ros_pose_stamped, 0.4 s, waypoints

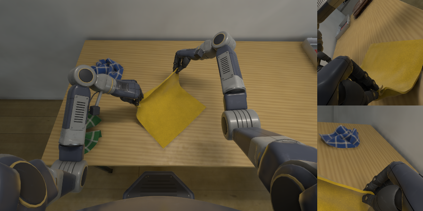R 614 -87 917, -19 31 -93, 72 69 8, 0, tips 17 43 125, 21 54 127, 3 47 126, -12 47 122, -27 49 110. L 437 95 918, 15 -13 -98, -6 99 -14, 0, tips 15 -40 125, 22 -50 126, 5 -49 126, -13 -47 122, -28 -49 109. Base. Head 0 60. Camera 101 0 1480, 49 0 -87, 0 -100 0
right_pose: {position: {x: 0.6136, y: -0.0867, z: 0.9168}, orientation: {x: -0.382, y: -0.906, z: -0.106, w: 0.148}}
right_gripper: {position: 0.0000}
right_thumb: {thumb_x: 0.0165, thumb_y: 0.0432, thumb_z: 0.1246}
right_index: {index_x: 0.0214, index_y: 0.0535, index_z: 0.1265}
right_middle: {middle_x: 0.0028, middle_y: 0.0473, middle_z: 0.1256}
right_ring: {ring_x: -0.0123, ring_y: 0.0472, ring_z: 0.1219}
right_little: {little_x: -0.0272, little_y: 0.0489, little_z: 0.1096}
left_pose: {position: {x: 0.4366, y: 0.0949, z: 0.9180}, orientation: {x: -0.037, y: 0.994, z: -0.069, w: 0.072}}
left_gripper: {position: 0.0000}
left_thumb: {thumb_x: 0.0153, thumb_y: -0.0399, thumb_z: 0.1247}
left_index: {index_x: 0.0224, index_y: -0.0500, index_z: 0.1256}
left_middle: {middle_x: 0.0048, middle_y: -0.0494, middle_z: 0.1265}
left_ring: {ring_x: -0.0127, ring_y: -0.0472, ring_z: 0.1216}
left_little: {little_x: -0.0276, little_y: -0.0492, little_z: 0.1093}
base: {forward: 0.0000, left: 0.0000, turn_left: 0.000}
head: {pan: 0.000, tilt: 1.050}

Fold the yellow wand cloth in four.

right_pose: {position: {x: 0.5973, y: -0.0953, z: 0.9164}, orientation: {x: -0.383, y: -0.908, z: -0.116, w: 0.126}}
right_gripper: {position: 0.0005}
right_thumb: {thumb_x: 0.0201, thumb_y: 0.0816, thumb_z: 0.1018}
right_index: {index_x: 0.0189, index_y: 0.0291, index_z: 0.1148}
right_middle: {middle_x: 0.0054, middle_y: 0.0361, middle_z: 0.1187}
right_little: {little_x: -0.0271, little_y: 0.0489, little_z: 0.1096}
left_pose: {position: {x: 0.4213, y: 0.0917, z: 0.9170}, orientation: {x: -0.038, y: 0.994, z: -0.076, w: 0.072}}
left_thumb: {thumb_x: 0.0207, thumb_y: -0.0794, thumb_z: 0.1024}
left_index: {index_x: 0.0177, index_y: -0.0261, index_z: 0.1136}
left_middle: {middle_x: 0.0048, middle_y: -0.0366, middle_z: 0.1194}
left_ring: {ring_x: -0.0127, ring_y: -0.0478, ring_z: 0.1212}
left_little: {little_x: -0.0278, little_y: -0.0494, little_z: 0.1093}
base: {forward: 0.0000, left: -0.0007, turn_left: 0.000}
head: {pan: -0.001, tilt: 1.051}
